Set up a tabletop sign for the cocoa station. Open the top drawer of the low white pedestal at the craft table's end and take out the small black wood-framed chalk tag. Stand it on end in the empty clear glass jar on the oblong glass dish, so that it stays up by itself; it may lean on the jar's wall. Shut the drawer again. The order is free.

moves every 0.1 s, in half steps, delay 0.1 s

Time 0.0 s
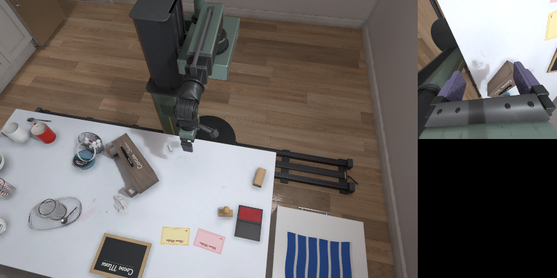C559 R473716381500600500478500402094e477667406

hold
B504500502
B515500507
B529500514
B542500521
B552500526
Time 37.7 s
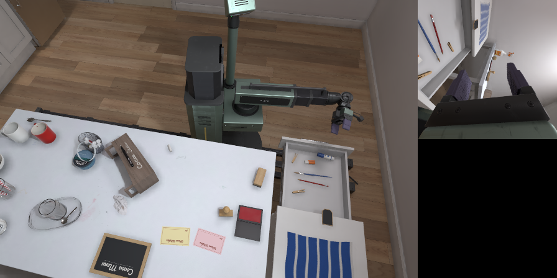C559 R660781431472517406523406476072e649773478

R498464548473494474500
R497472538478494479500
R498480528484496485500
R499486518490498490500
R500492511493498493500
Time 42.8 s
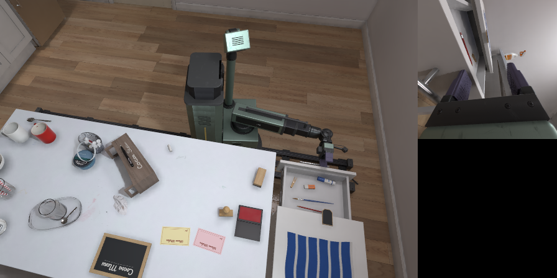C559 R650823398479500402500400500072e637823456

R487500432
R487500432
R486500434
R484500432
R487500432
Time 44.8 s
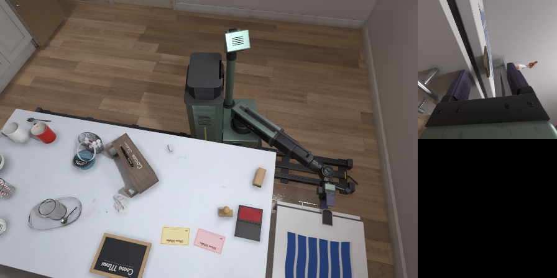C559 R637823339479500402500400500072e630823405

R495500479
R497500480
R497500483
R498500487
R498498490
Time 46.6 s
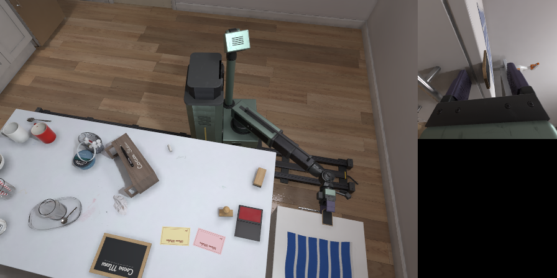C559 R636823333479500402500400500072e629823399

hold
R500500500500500500460
R500500500500500500460
R500500500500500500471
hold
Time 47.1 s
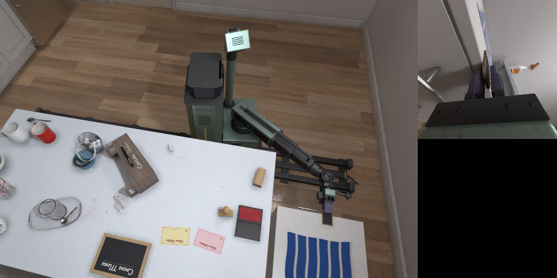C559 R636823333479500402500400500007e629823399

hold
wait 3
R500494500e500494500
R500484500e500484500
R500476500e500474500
R500468500e500466500
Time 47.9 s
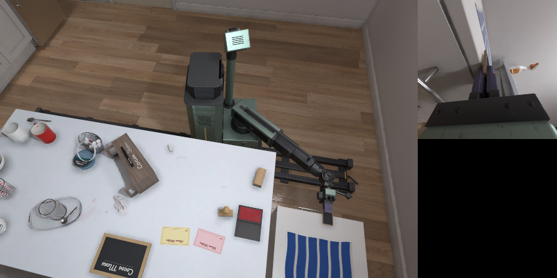C559 R636822333479500402500400500004e629822399

R500458500e500462500
R500450500e500456500
R500444500e500456500
R500446500e500458500
R500448500e500458500
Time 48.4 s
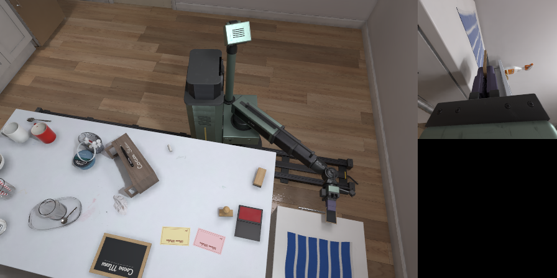C559 R636810333479499402500400501004e629811399

R500452500e500458500
R500450500e500456500
R500450500e500458500
R500450500e500458500
R500452500e500458500
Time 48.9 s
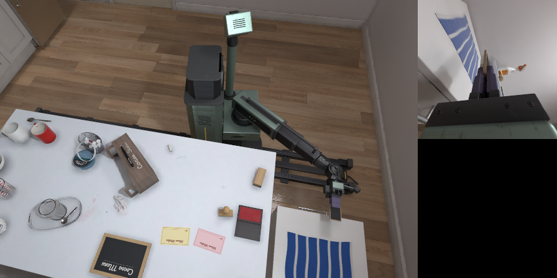C559 R636797333479498402501400502004e629798399

R500452500e500458500
R500450500e500458500
R500450500e500458500
R500452500e500458500
R500450500e500456500
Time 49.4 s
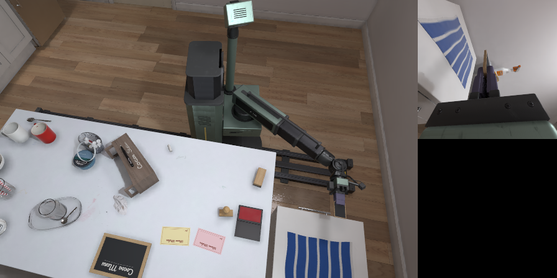C559 R636785333479498402501400502004e629786399

R500452500e500458500
R500452500e500458500
R500450500e500456500
R500450500e500458500
R500452500e500458500
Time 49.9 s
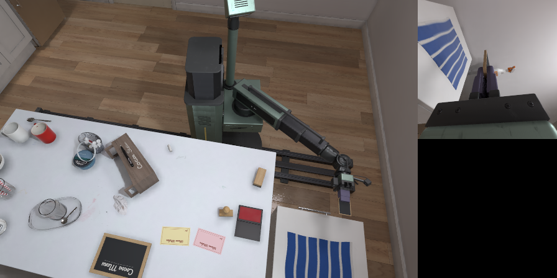C559 R636773333479498402501400502004e629773399

R500450500e500456500
R500452500e500458500
R500460500e500456500
R500468500e500462500
R500480500e500476500
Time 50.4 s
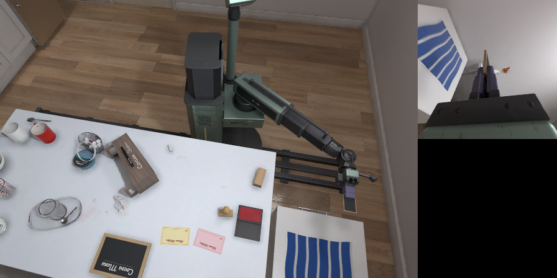C559 R636761333479499402500400501004e629761399

R500492500e500490500
hold
hold
hold
R500494500e500494500
R500486500e500484500
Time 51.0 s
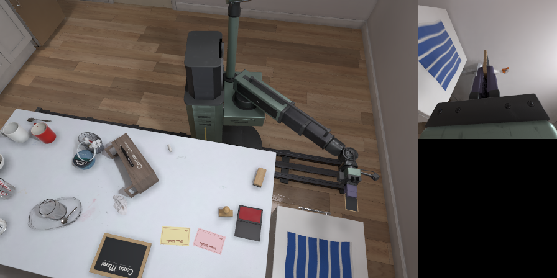C559 R636758333479500402500400500004e629758399

R500476500e500476500
R500468500e500468500
R500460500e500462500
R500452500e500458500
R500444500e500456500
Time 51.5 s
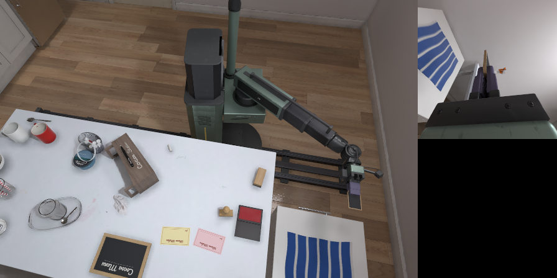C559 R636749333479500402500400500004e629751399

R500446500e500456500
R500448500e500458500
R500448500e500456500
R500450500e500458500
R500452500e500458500
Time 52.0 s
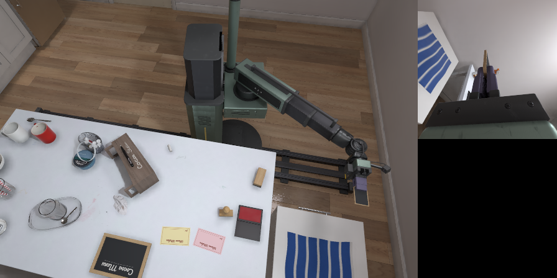C559 R636736333479498402501400502004e629738399

R500452500e500456500
R500452500e500456500
R500452500e500456500
R500450500e500458500
R500450500e500456500
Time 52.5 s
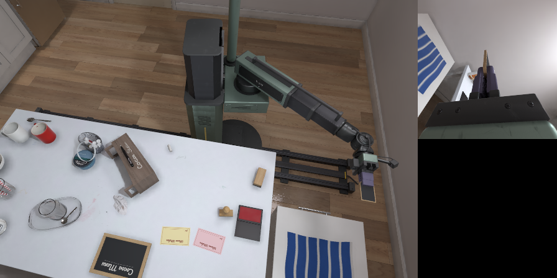C559 R636724333479498402501400502004e629726399

R500448500e500456500
R500450500e500456500
R500452500e500456500
R500452500e500456500
R500452500e500456500
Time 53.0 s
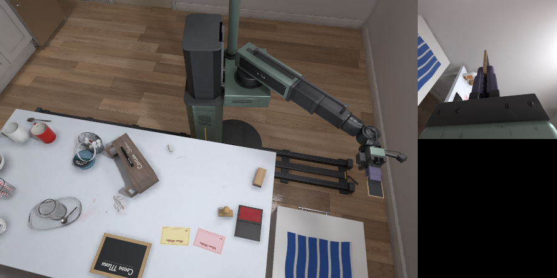C559 R636711333479498402501400502004e629713399

R500450500e500456500
R500450500e500458500
R500452500e500458500
R500454500e500458500
R500458500e500458500
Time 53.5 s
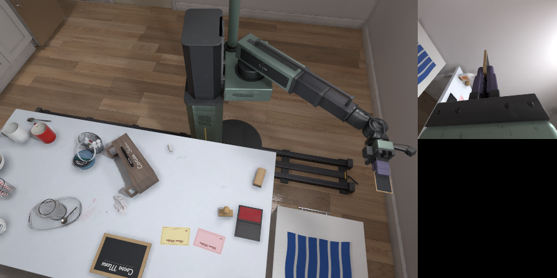C559 R636699333479498402501400501004e629701399

R500466500e500462500
R500478500e500474500
R500490500e500488500
hold
hold
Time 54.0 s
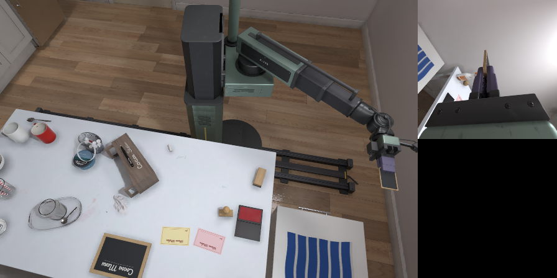C559 R636692333479500402500400500004e629692399

hold
B496501500
B489502500
R499498501 B481503500
B472505500
B464506499
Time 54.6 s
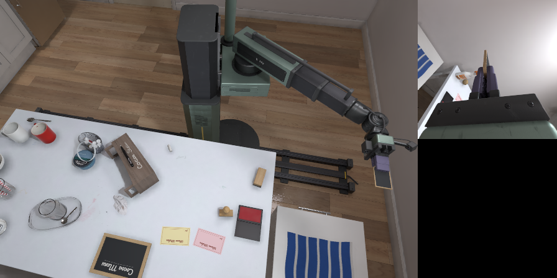C559 R630692334479500402500400500004e625692400

B458507499
B452508500
B446508500
B441509499
B437510499
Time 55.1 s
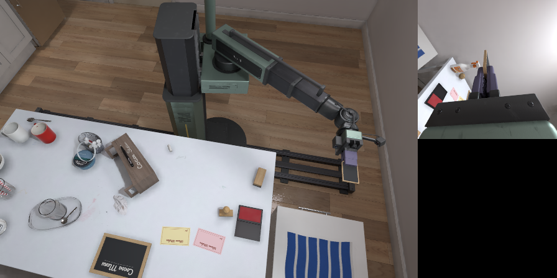C559 R604692339479500402500400500004e600692405

B434511500
B433511500
B432510499
B432511499
B433511499
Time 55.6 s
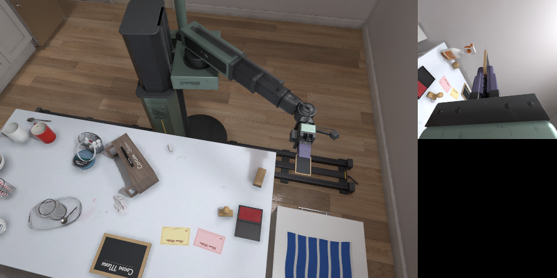C559 R567692347479500402500400500004e564692412

B436510499
B439509500
B444508500
B448509499
B454508499
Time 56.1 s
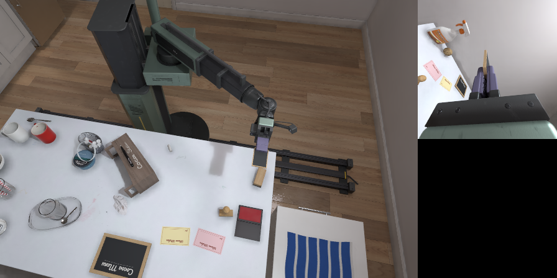C559 R533692354479500402500400500004e529692419

B461505500
B469504500
B476504500
B484503500
B493501500
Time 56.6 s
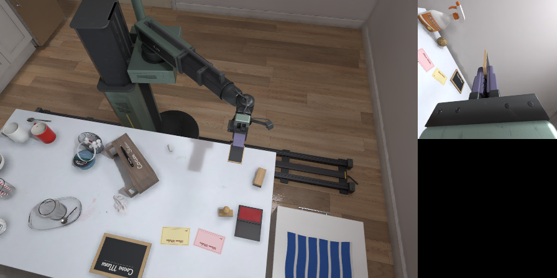C559 R515692358479500402500400500004e509692423

hold
hold
hold
hold
R487504488501504496500
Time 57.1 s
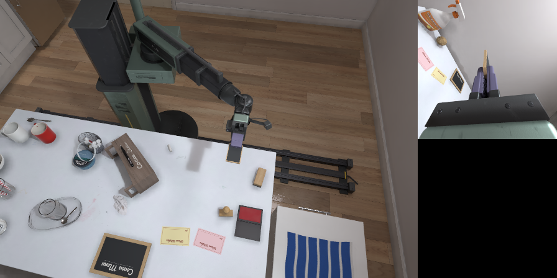C559 R514692358479500402500400500004e508692424

R470510474503508489500
R451516461505514483500
R437522453508520477500
R420528442508524472500
R407534436509528467500
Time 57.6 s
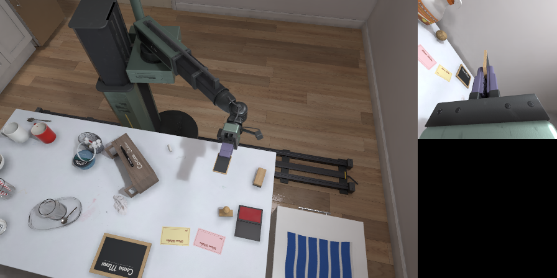C559 R502696348467508406485401497004e503692415

R401536439508530466500
R398536441508530466500
R396536444506532464500
R394538449505534466500
R391538454505534466500
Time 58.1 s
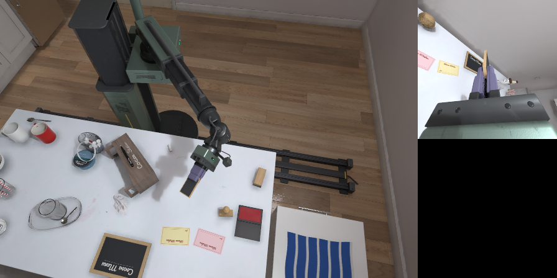C559 R474706332448527419453412501004e489692395

R390538459502534466500
R390538461502536466500
R390538464502536466500
R388536470502536466500
R386536474501538465500
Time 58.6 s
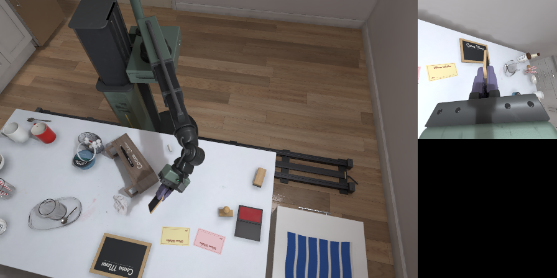C559 R443716321436548440430431519004e469693376

R386536477499540466500
R388534481498540468500
R387534486498540468500
R387534488498540468500
R387532491498540468500
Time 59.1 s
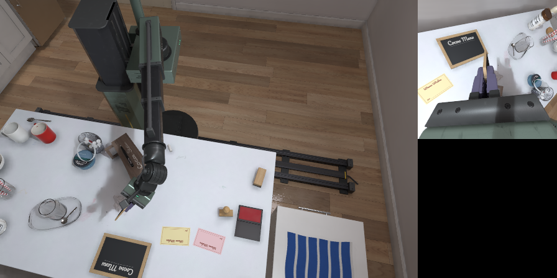C559 R411725315436568463425456549004e443692359

R385530495496542469500
R384528500496544469500
R386528504496544469500
R386526507496544469500
R387524508495544470500
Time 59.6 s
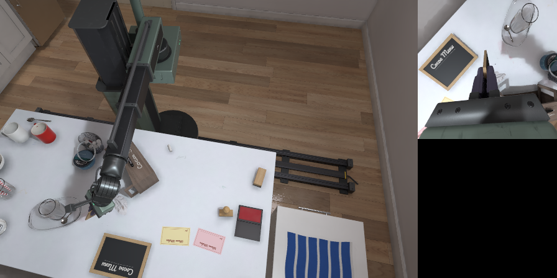C559 R379733315449584484441479578004e410692348

R386522512495544470500
R387520517497544472500
R387518519497544472500
R387514519495544470500
R389512524495544470500
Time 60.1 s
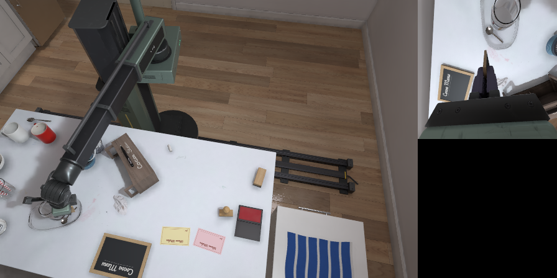C559 R348739319471596498476495597004e373692344

R390510528497544472500
R403506526497538477500
R417504523497532480500
R437502520498524484500
R452500515497518489500
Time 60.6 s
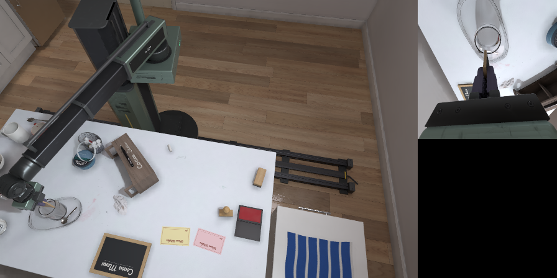C559 R321741326494600501512500599004e338692347

R468500511498512493500
R480500506500506494500
R492500503500504497500
hold
R500500500
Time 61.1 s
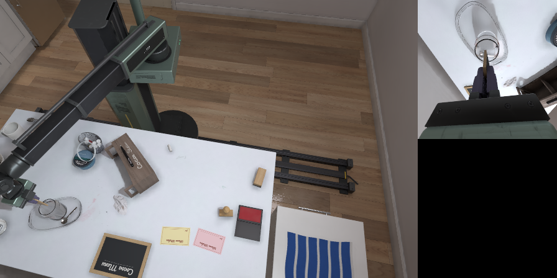C559 R315741328500600500521500598004e327692350

hold
hold
R496500502
R493500502
R494500500
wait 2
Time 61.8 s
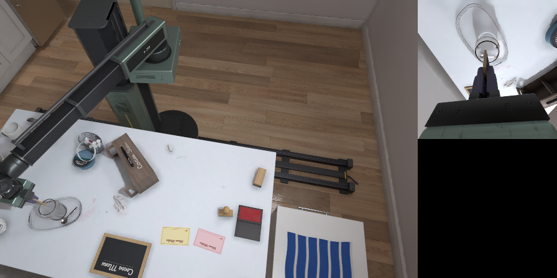C559 R314741328500600500521500598004e326692350

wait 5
R501504499
R501514499e501514499
R500528500e500528500
R500542500e500538500
R500552500e500544500
R500558500e500544500
